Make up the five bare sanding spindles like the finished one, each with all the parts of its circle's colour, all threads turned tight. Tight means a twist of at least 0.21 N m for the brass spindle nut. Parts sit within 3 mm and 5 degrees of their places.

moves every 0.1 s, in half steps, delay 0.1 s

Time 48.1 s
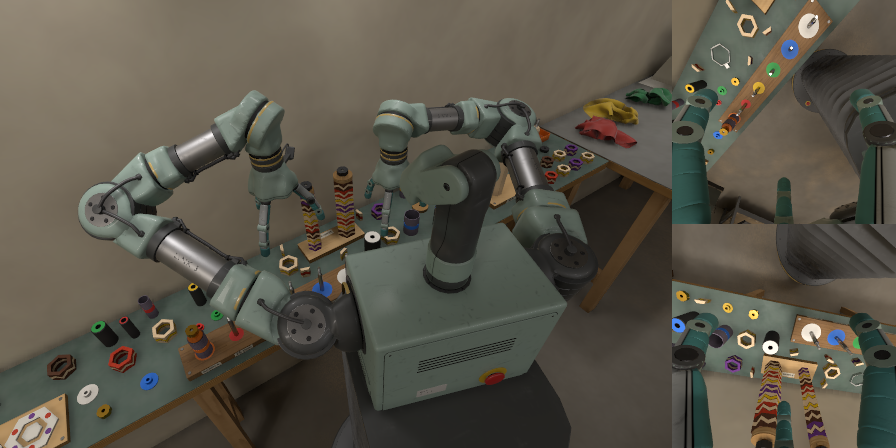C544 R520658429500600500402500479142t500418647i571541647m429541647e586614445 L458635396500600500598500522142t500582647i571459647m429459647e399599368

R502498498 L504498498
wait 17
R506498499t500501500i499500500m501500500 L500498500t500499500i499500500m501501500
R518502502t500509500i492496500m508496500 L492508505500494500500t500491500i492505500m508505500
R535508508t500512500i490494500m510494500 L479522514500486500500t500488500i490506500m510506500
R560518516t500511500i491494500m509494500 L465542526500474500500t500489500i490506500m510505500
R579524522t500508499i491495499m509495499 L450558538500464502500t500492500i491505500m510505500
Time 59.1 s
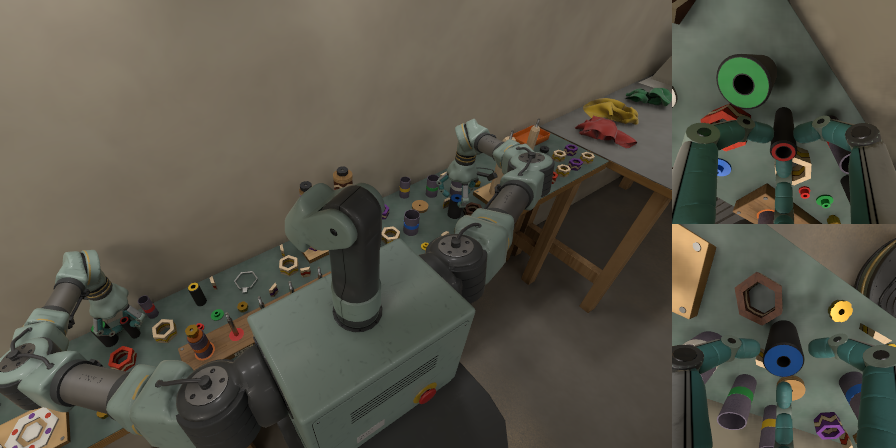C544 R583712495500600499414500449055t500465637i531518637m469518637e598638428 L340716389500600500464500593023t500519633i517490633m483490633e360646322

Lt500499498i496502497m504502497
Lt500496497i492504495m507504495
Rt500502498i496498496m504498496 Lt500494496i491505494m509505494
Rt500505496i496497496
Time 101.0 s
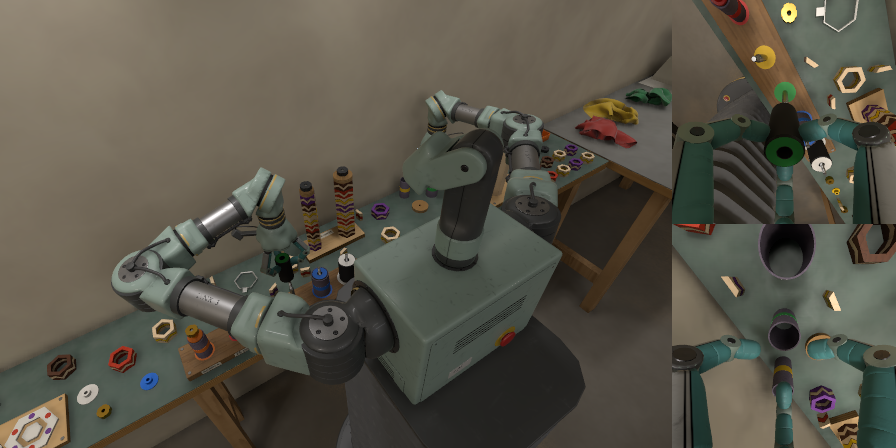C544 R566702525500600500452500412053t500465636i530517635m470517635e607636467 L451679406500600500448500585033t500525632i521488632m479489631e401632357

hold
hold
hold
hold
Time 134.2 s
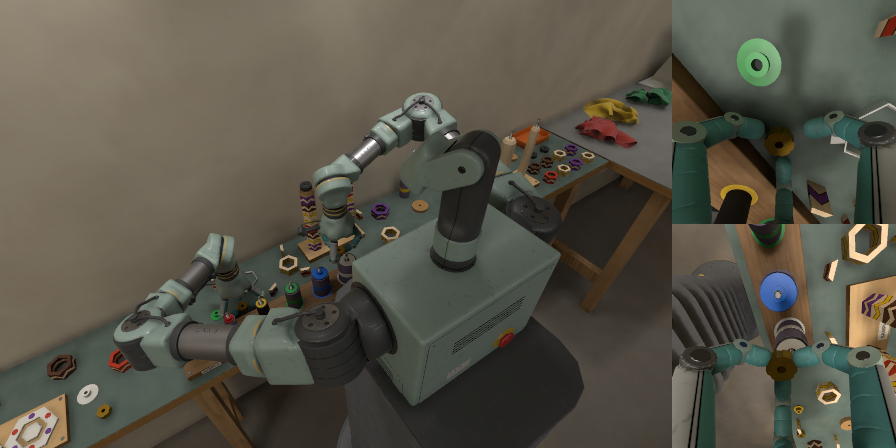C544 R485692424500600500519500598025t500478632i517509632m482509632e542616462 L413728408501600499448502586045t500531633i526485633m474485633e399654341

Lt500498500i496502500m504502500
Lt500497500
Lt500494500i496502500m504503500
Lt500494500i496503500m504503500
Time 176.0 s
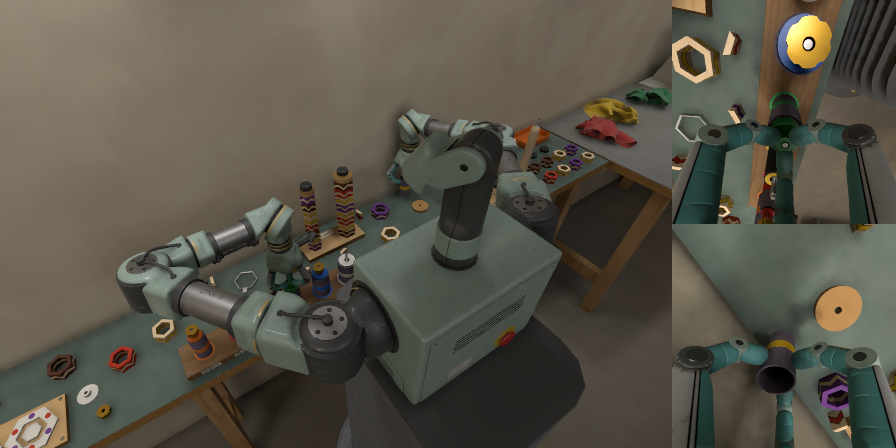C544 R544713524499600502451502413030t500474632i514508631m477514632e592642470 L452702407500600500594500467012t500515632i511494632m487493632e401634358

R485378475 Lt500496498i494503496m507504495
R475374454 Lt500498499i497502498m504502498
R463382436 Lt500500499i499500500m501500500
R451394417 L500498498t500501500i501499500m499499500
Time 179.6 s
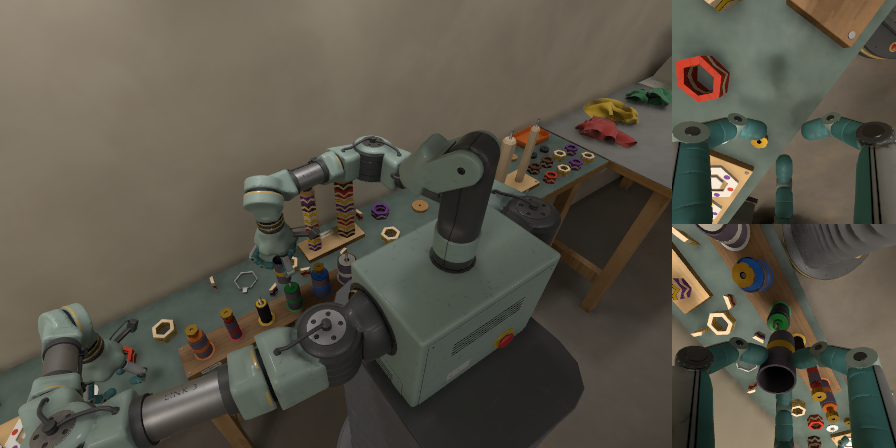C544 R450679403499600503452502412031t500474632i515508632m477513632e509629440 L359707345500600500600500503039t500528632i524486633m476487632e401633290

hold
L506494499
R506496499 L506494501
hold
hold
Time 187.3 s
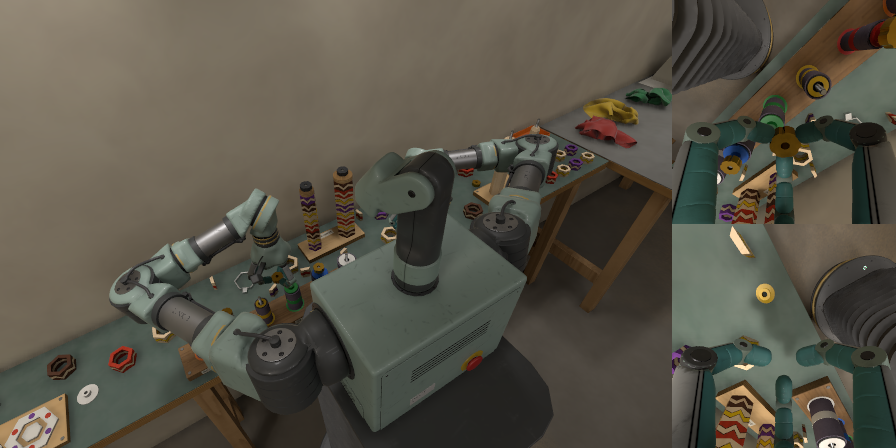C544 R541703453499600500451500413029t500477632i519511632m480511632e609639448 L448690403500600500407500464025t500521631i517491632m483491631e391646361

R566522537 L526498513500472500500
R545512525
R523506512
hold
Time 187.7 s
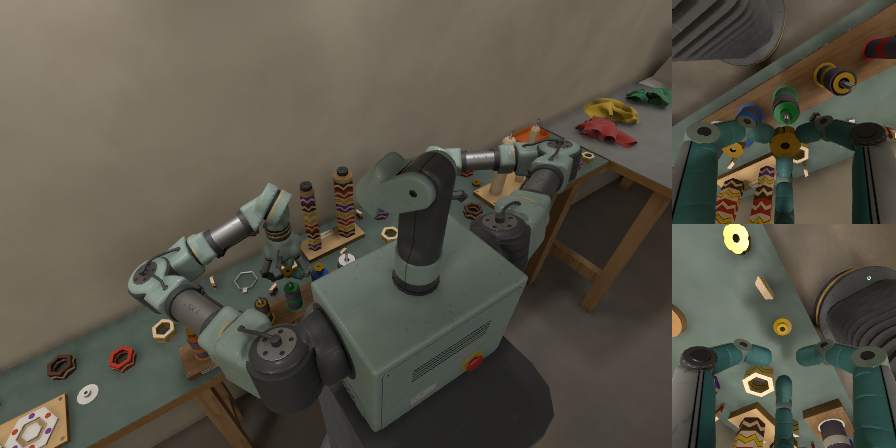C544 R552707459499600500451500413029t500477632i519511632m480511632e619639441 L453690406500600500414500448025t500521631i517491632m483491631e396648367

hold
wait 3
R498496496 L498496496
R495496494 L495498494
Lm506505496
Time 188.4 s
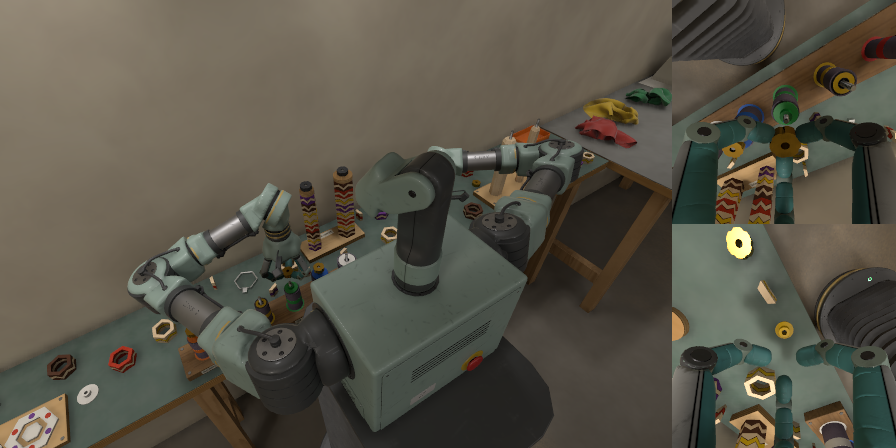C544 R552707460500600501451500413029t500477632i519511632m480511632e620639440 L452690406500600500414500449025t500521631i517491632m483491631e396648367

R496496496 L498498496
hold
hold
hold
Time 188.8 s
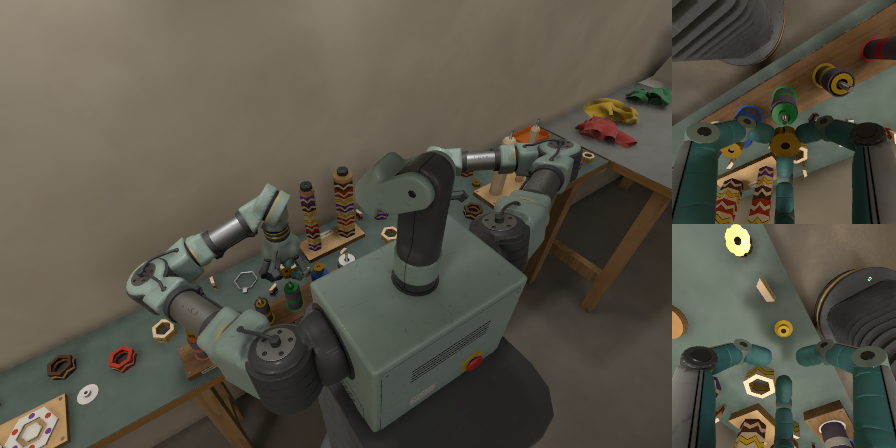C544 R552707459500600501451500413029t500477632i519511632m480511632e619639441 L452690406500600500414500449025t500521632i517491632m483491631e396648367

R502510498 L500510498
R502526498 L500524498
R504550496 L500532498
R502568498 L500532498
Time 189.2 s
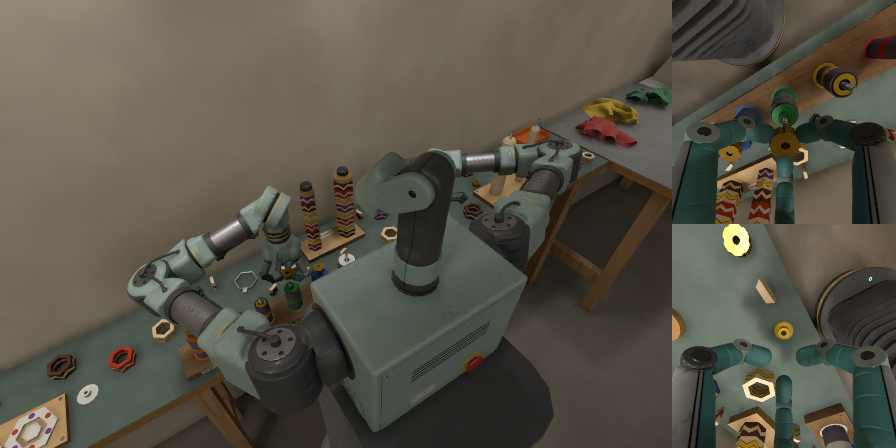C544 R552710459500600501451500413029t500477632i519511632m480511632e620640441 L452693406500600500414500449025t500521632i517491632m483491631e396650367

R502578498 L500530498
R500578498e485526508 L500526498
R500566496 L498516498
R500550496500500500500 Lt500496497i497503498m503503498
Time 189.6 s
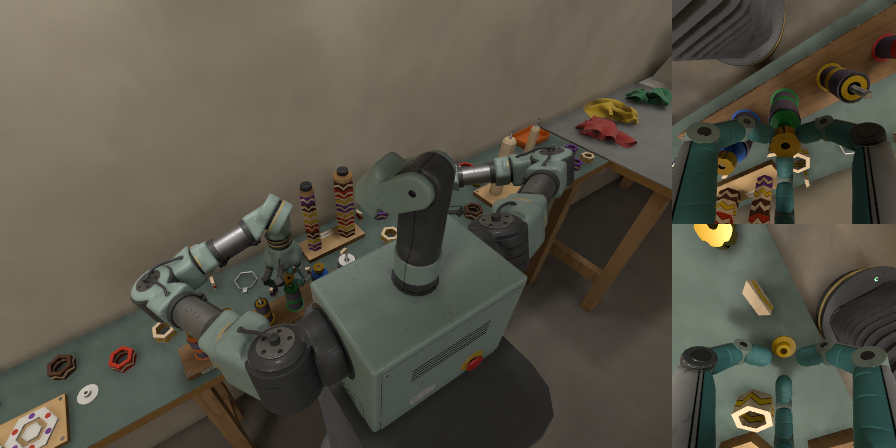C544 R552723459500600500451500413029t500477632i519511632m480511632e618644441 L452698406500600500414500449025t500521632i517491632m483491631e397653366

R500528496
R500512498 L500498496
Lt500496498m504503498
Rt500505500i497498500m503498500
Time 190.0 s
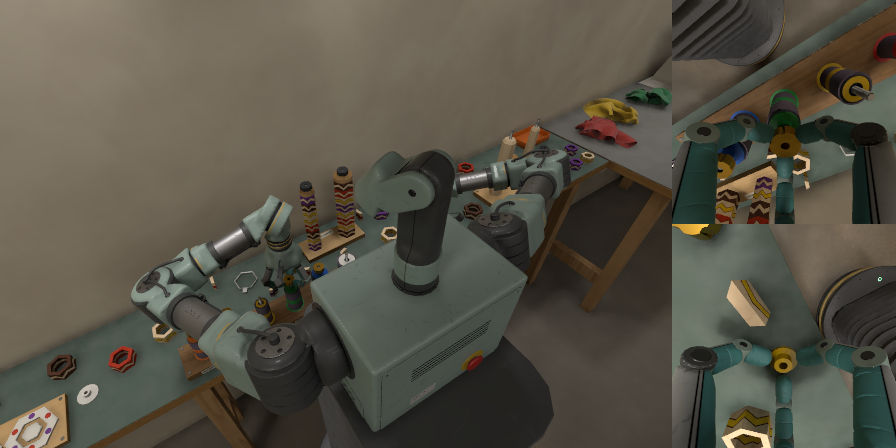C544 R552729459500600500451500413029t500477632i519511632m480511632e617646442 L452699406500600500414500449025t500522631i518491632m482491631e397654365

Ri496498500m504498500
Rt500505500i496498500
Rt500504500i496498500m504498500
Ri496498500m504498500
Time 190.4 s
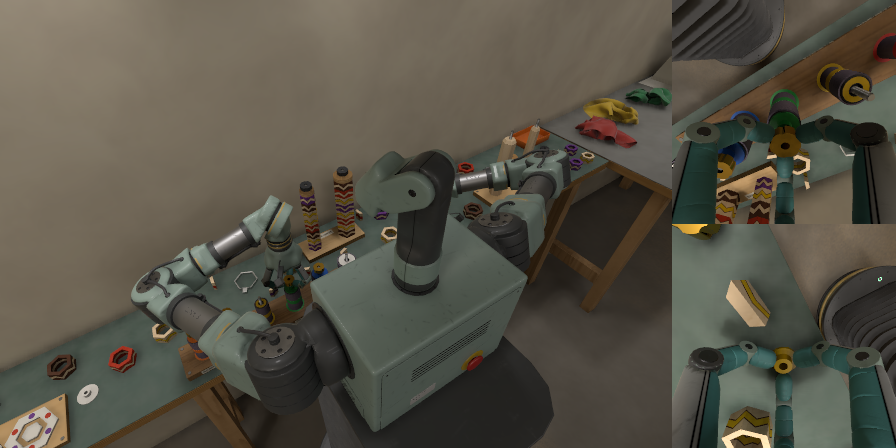C544 R552729459500600500451500413020t500483632i516509632m484509632e617646442 L452699406500600500414500449025t500522631i518491632m482491632e397654365

Rt500503500i496498500m504498500
Rt500504500i496498500m504498500
Rt500500499i498499499m502499499
Rt500502497i495497496m505497496
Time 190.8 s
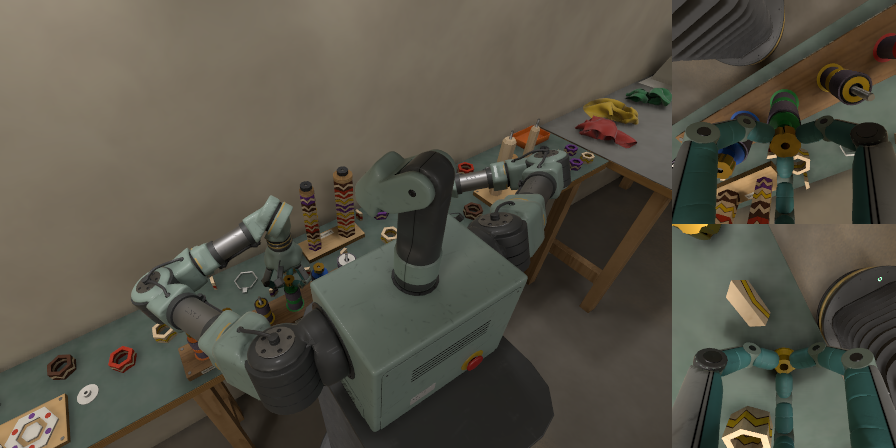C544 R552729459500600500451500413014t500486633i513508633m487508633e617646442 L452699406500600500414500449025t500522631i518491632m482491632e397654365

Rt500505496i492495494m508495494
Ri492495494m508495494
hold
Ri493496495
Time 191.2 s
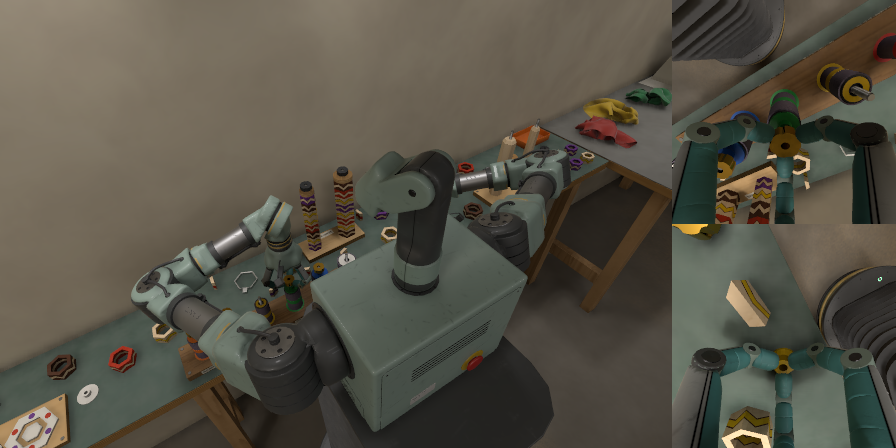C544 R552729459500600500451500413013t500485632i512507632m487507632e617646442 L452699406500600500414500449025t500522631i518491632m482491632e397654365

hold
hold
L500502496
L500508496500508500500
L500508496500548500500
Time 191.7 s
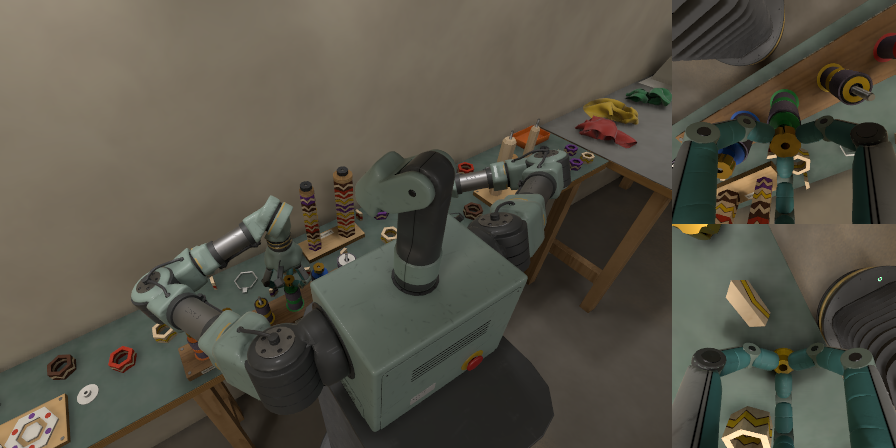C544 R552729459500600500451500413013t500485632i512507632m487507632e617646442 L452699406500600500414500449025t500522631i518491632m482491632e397654365

L500504496500592500500
L500498496500626500500
L500498496500640500500
L500498498500644498500
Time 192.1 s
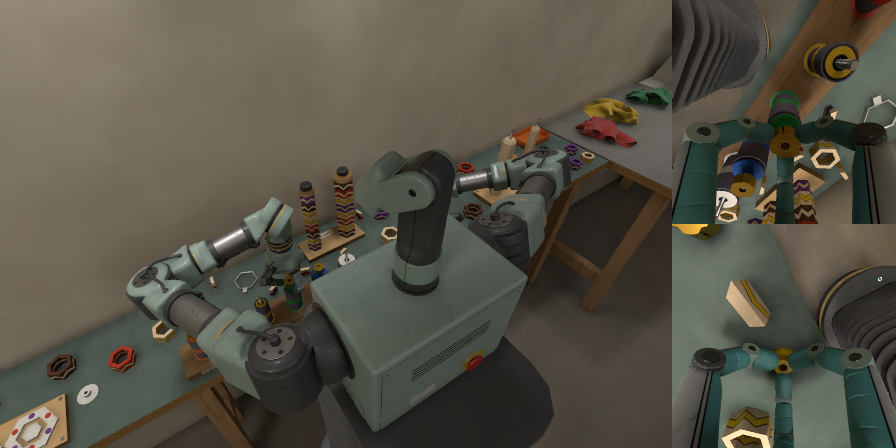C544 R552729459500600500451500413013t500485632i512507632m487507632e617646442 L452700406500600500400500498025t500521631i517491632m482491632e396651365

L500498498500644498500i495504497m506503496
L500498498500644498500t500495498i494504497m507504496
L500496498502644500500i494505497m507504496
L500496498502646500500
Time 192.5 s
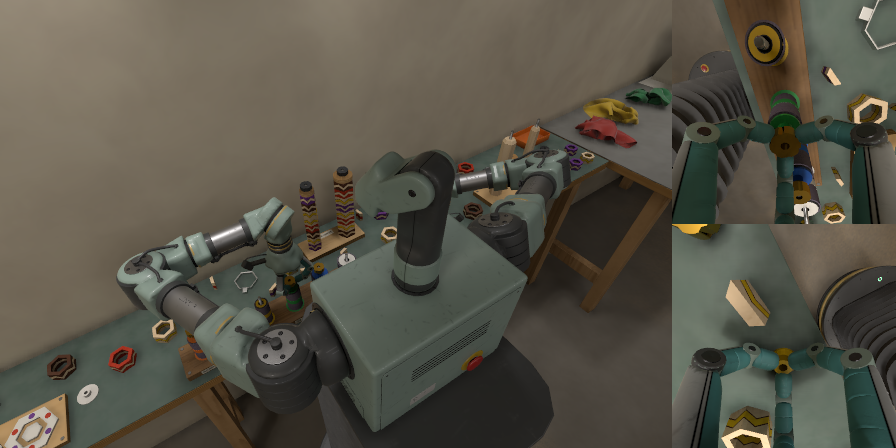C544 R552729459500600500451500413013t500485632i512507632m487507632e617646442 L452700406500600499432500573025t500521631i517491632m482491631e394642366

L500496498500646500500
L500498498500646500500t500495497
L500498498500644500500
L502498498500644498500
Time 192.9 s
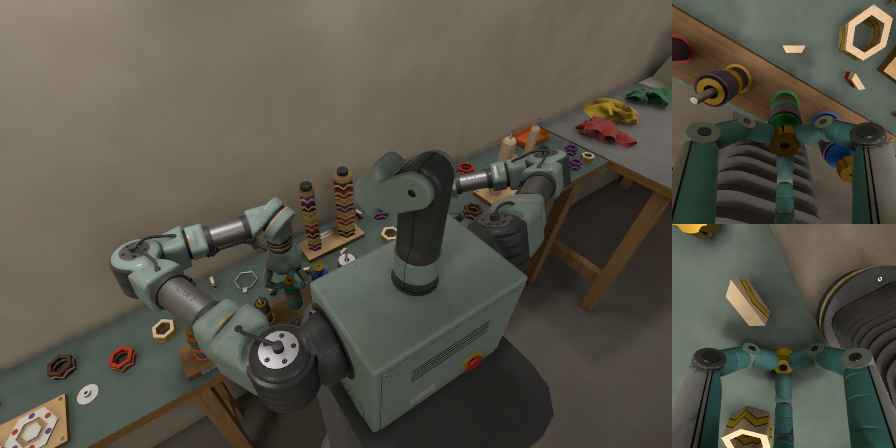C544 R552729459500600500451500413013t500485632i512507632m487507632e617646442 L452700406500600500511500599025t500521631i518491632m483491631e394634367

L502496498500644498500
L502496498500646498500
L502496498500646500500
L502498498500646500500
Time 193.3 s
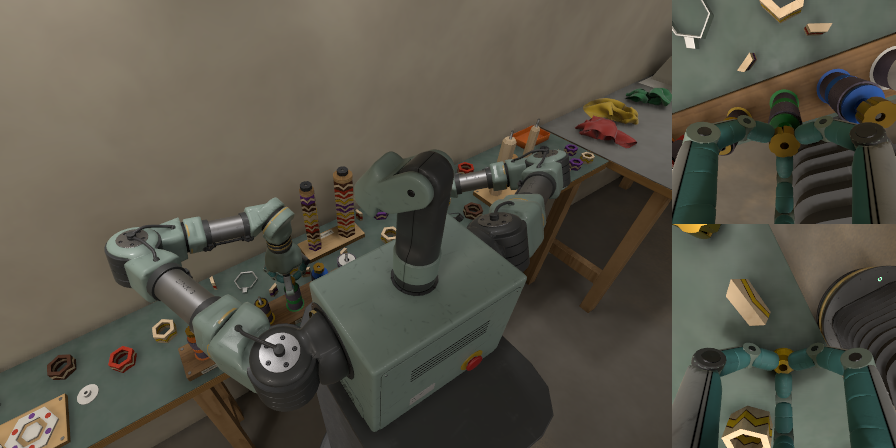C544 R552729459500600500451500413013t500485632i512507632m487507632e617646442 L452700406500600500582500558025t500521631i518491632m483491631e395627368

L502498498500644500500
L502496498500644498500
L502496498500646498500i493505496
L502496496500646498500
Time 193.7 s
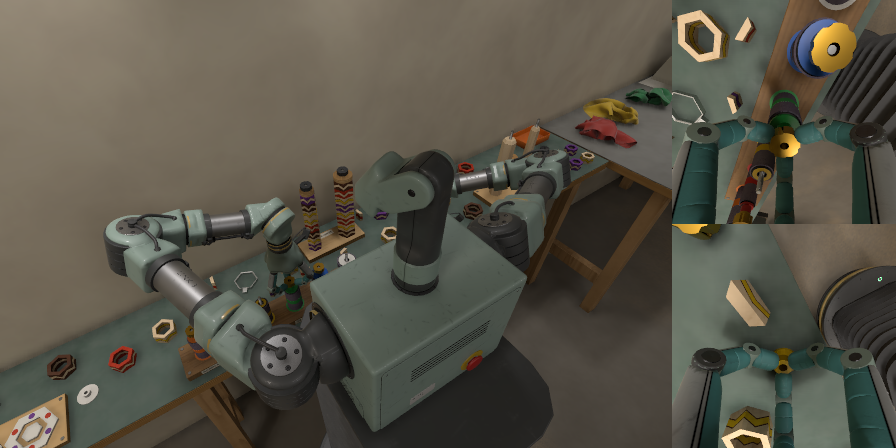C544 R552729459500600500451500413013t500485632i512507632m487507632e617646442 L452700406500600500597500477025t500521631i518491632m482491632e396620369

L502496496500646500500
L502496496500644500500
L502496496500644500500
L502496496500644500500
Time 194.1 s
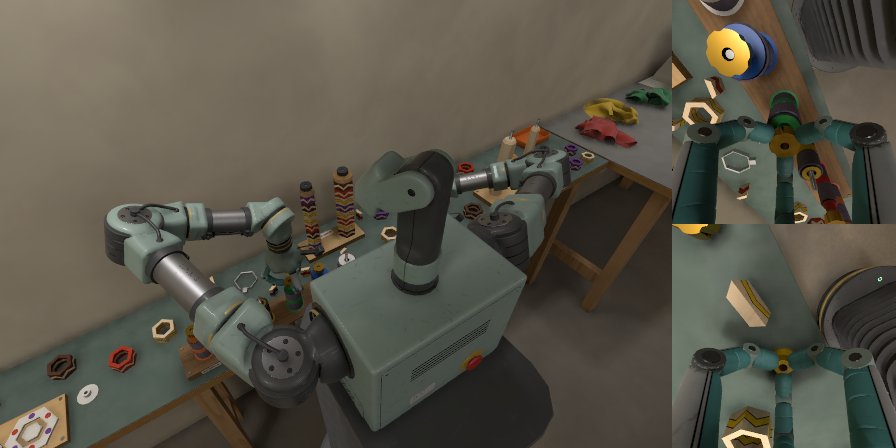C544 R552729459500600500451500413013t500485632i512507632m487507632e617646442 L452700406500600500547500412024t500521631i517491632m482491632e398614370

L502496496500638500500
L502496496500598500500
L500496496500554500500
L500496496
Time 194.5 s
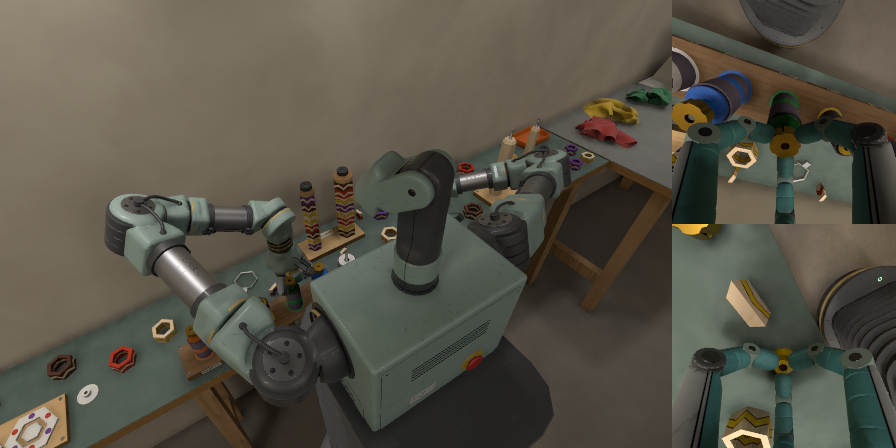C544 R552729459500600500451500413013t500485632i512507632m487507632e617646442 L452700406500600500478500402024t500521631i517491632m482491632e400609371

hold
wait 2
L500500496t500498499i497503498m504502498
L500500496500490500500t500500499i499500500m501500500
L500500496500450500500t500501500i501499500m499499500
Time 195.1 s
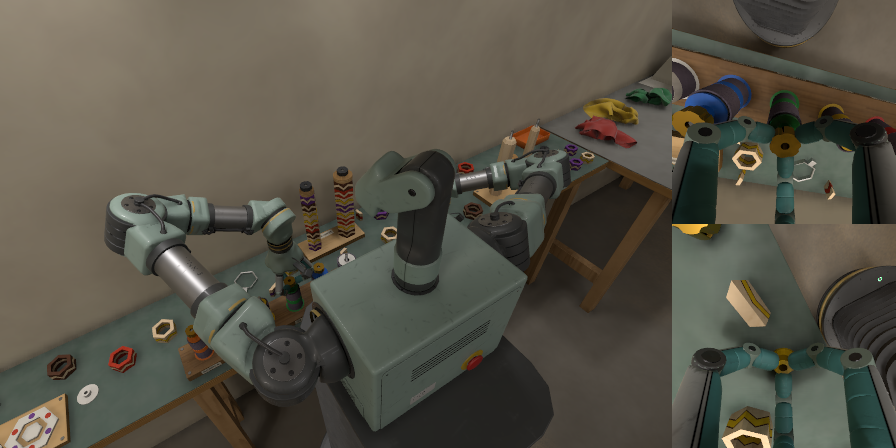C544 R552729459500600500451500413013t500485632i512507632m487507632e617646442 L452700406500600500474500403025t500521631i517491632m482491632e401609371

L500500496500402500500t500503500i502499500m498499500
L500500496500366500500t500504500i503498500m497499500
L500500496500352500500t500504500i503498500m497499500
L500498498502348500500t500502500i503498500
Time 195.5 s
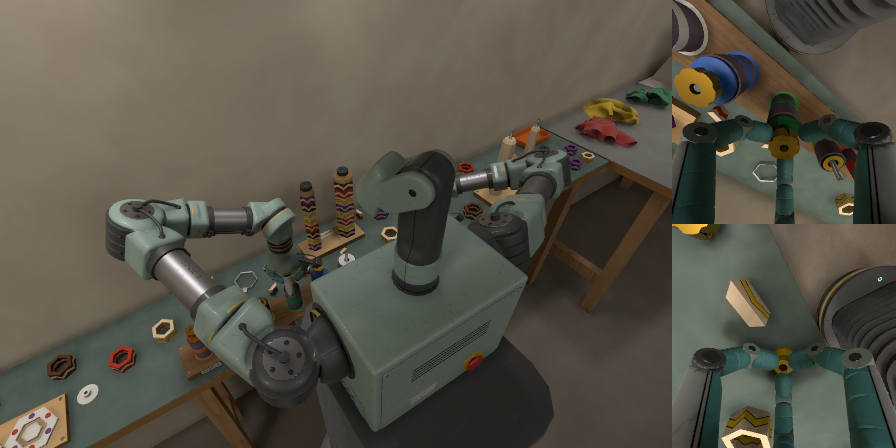C544 R552729459500600500451500413013t500485632i512507632m487507632e617646442 L452701406500600500529500404032t500525631i520489632m479489632e399612370

L500498498502346500500i503498500m498499500
L500498498500346500500t500500501m499499500
L500498496500346500500m499499500
L500498496500348500500t500500501m500499500
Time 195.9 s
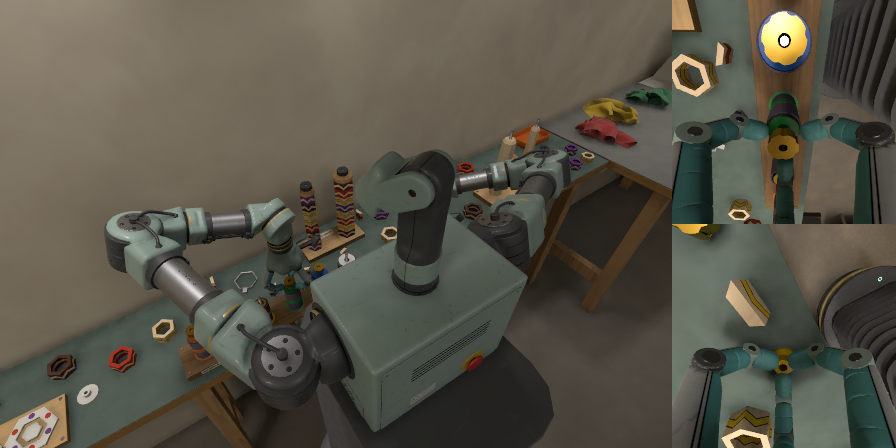C544 R552729459500600500451500413013t500485632i512507632m487507632e617646442 L452701406500600500593500462037t500526632i523487633m477488632e397618369

L500498496500348502500m500499500
L500498496500348500500
L500498498500346500500
L500498498500346500500
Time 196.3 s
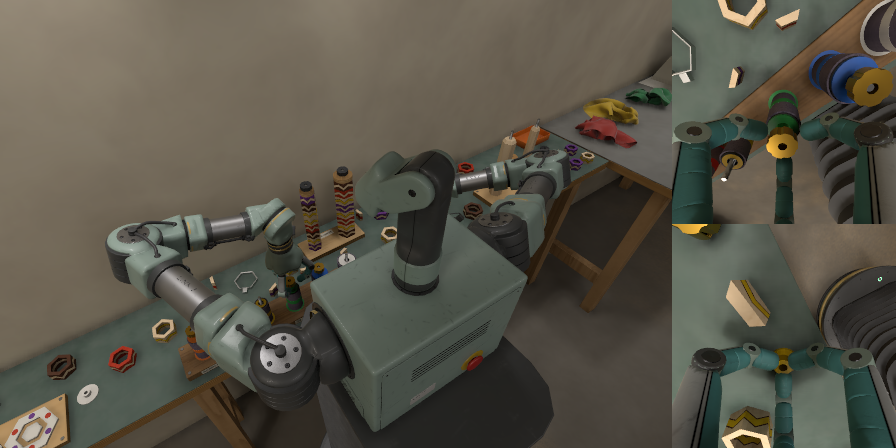C544 R552729459500600500451500413013t500485632i512507632m487507632e617646442 L452701406500600500587500549037t500527632i523487633m477487633e395625368

L500498498500346502500
L498498498500348502500
L500498498500348502500
L500498496500346500500
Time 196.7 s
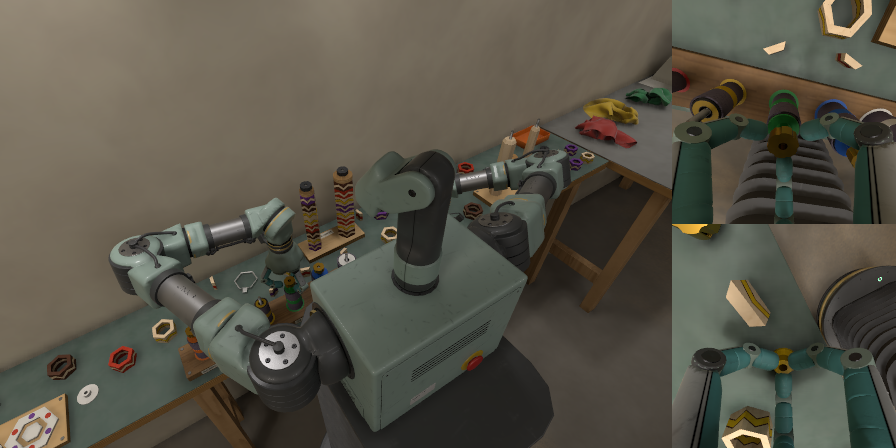C544 R552729459500600500451500413013t500485632i512507632m487507632e617646442 L452701406500600500517500599037t500527632i523487633m477487633e394632367

L500498496500346500500e499556494
L500498496500346500500
L500500498500348500500
L500498498500348502500
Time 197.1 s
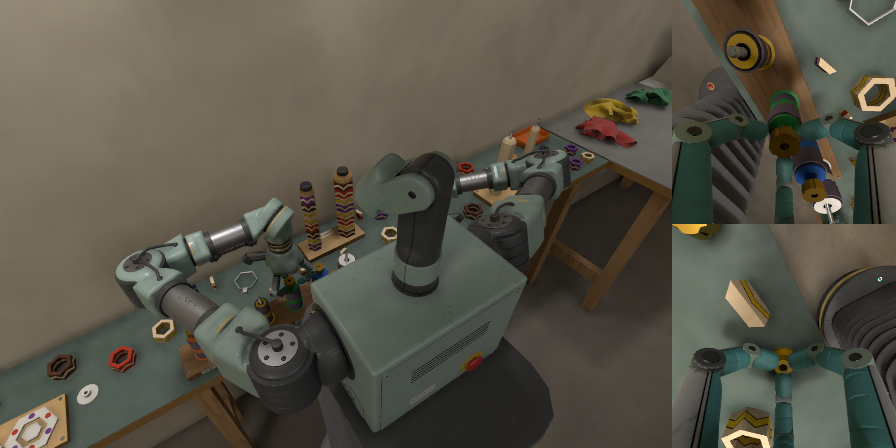C544 R552729459500600500451500413013t500485632i512507632m487507632e617647442 L452701406500600500433501574037t500527632i523487633m477487633e394641366

L500498498500348502500
L500498496500348500500
L500498496500348500500
L500498496500346500500
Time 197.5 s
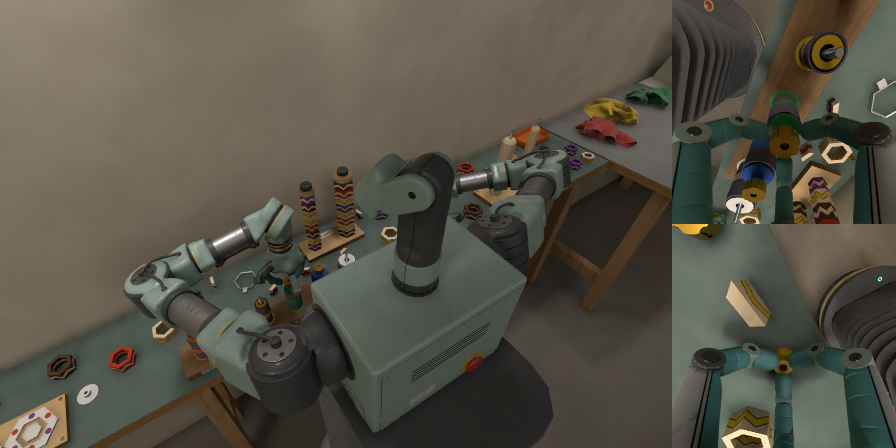C544 R552729459500600500451500413013t500485632i512507632m487507632e617647442 L452701406500600500400500495037t500527632i523487633m477487633e395649366

L500498498500354500500t500496500i496502500m504502500
L500498498500396500500t500495500
Li496502500m504502500
Lt500497500i496502500m504502500
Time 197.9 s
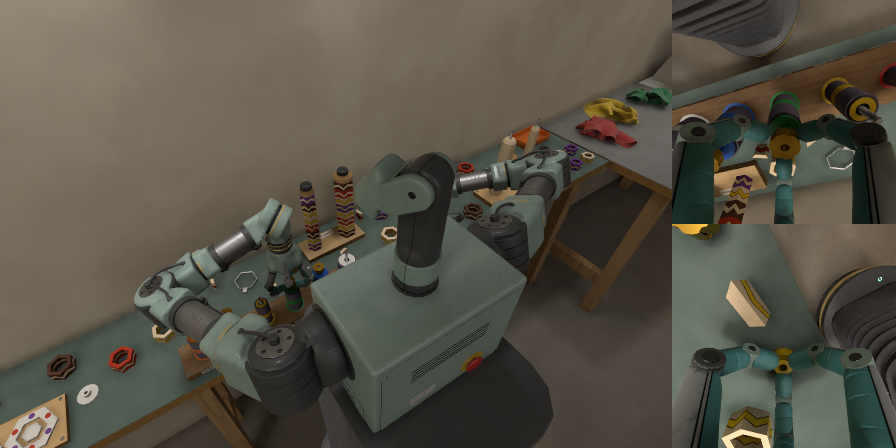C544 R552729459500600500451500413013t500485632i512507632m487507632e617647442 L452701406501600500431500427030t500523632i520488633m480488633e397657365

Lt500502500i496502500m504502500
Li496503500m500500499
L500498498500510502500t500497498i495503497m506503497
Ri494496496m507494494 L500498496500550500500t500487493i484509488m517510488
L500498496500598500500t500481488i477513479m524514479
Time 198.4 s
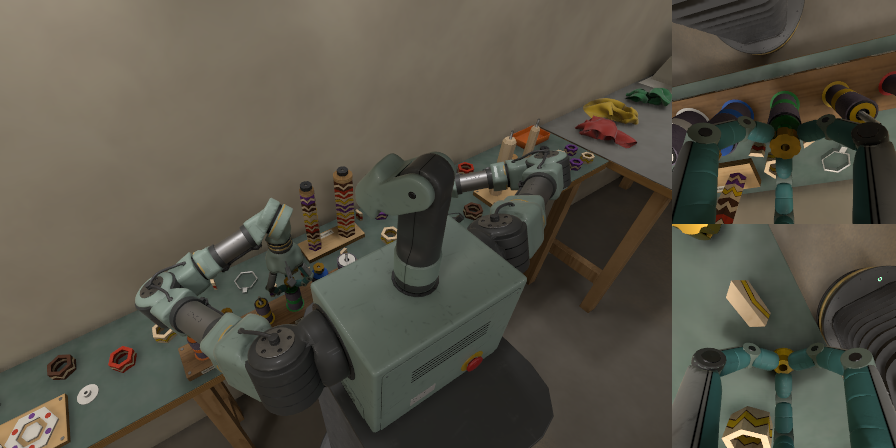C544 R552729459500600500451500413013t500485632i512507632m487507632e617647442 L452701406500600500433500426027t500523632i517490633m481489633e397657365

L498498496502634500500t500486492i481511485m520511485e490462499
L500496498502648500500
L500496498500652500500t500486492i481512485m520511485
L500496498500654500500t500484490i479513482m523512482
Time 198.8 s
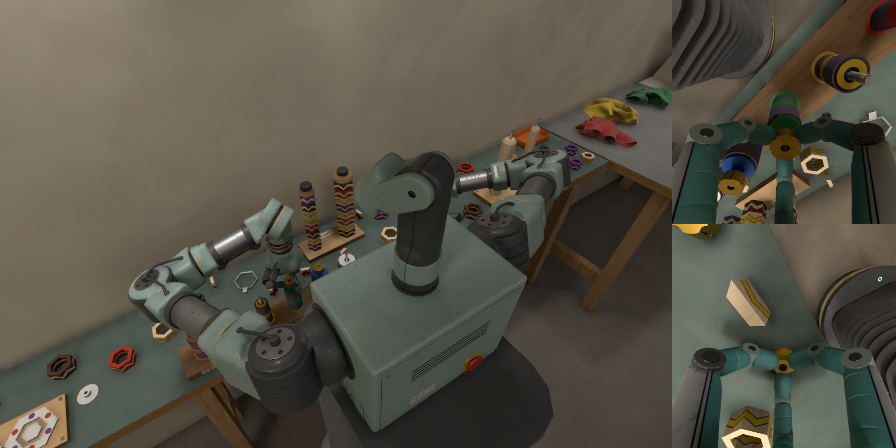C544 R552728459500600500451500413013t500485632i512506632m487506631e617647442 L452701406500600500402500482023t500520631i515491631m483491631e396652365

L500496498500654498500t500482488i477514479m525513479
L500496498500652498500t500481486i476514477m526513477
L500496498500652498500t500481487
L500496498500652500500m525514478
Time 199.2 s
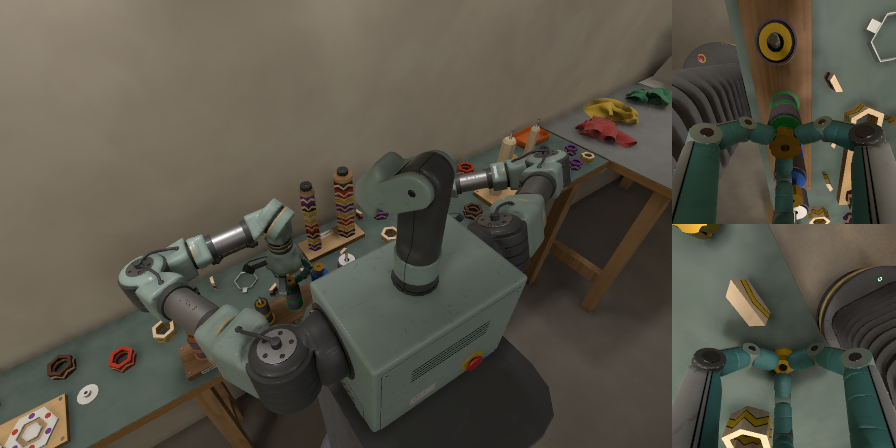C544 R552729459500600500451500413013t500485632i512506632m487506631e617647442 L452701406500600500424500565022t500520631i516491631m484490631e394643366

Rm508496495 L502494498500654500500
L502494498500654500500
L502494498500654498500
L502494498500652498500
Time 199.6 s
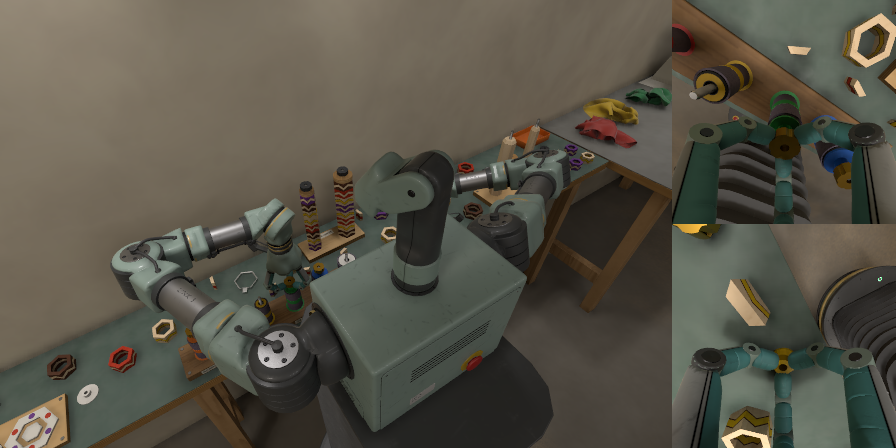C544 R552729459500600500451500413013t500485632i512506632m487506631e617646442 L452701406500600500504500600022t500520631i516491631m484490631e394634367

L502494498500652498500
L502494498500652500500
L502494498500654500500
L504494496502654500500
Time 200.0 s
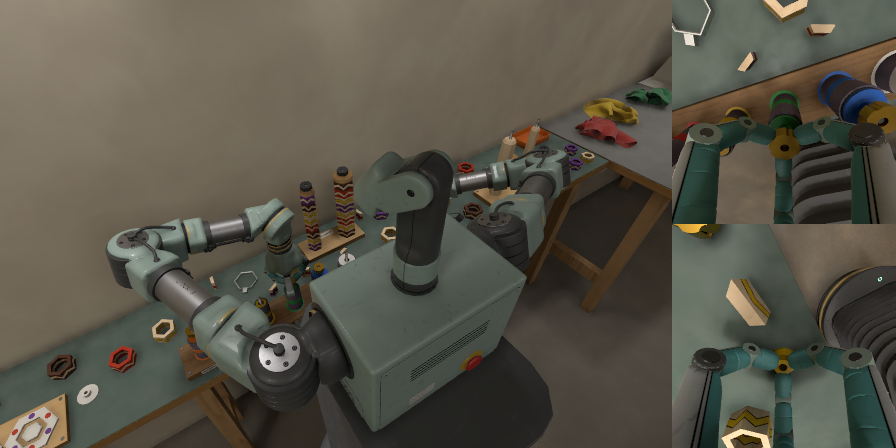C544 R552729459500600500451500413013t500485632i512506632m487506631e617646442 L452701406500600500580500560022t500520631i516491631m484490631e395626368

L504494496500654500500
L502494496500652500500
L502494496500652500500
L502494496500652498500
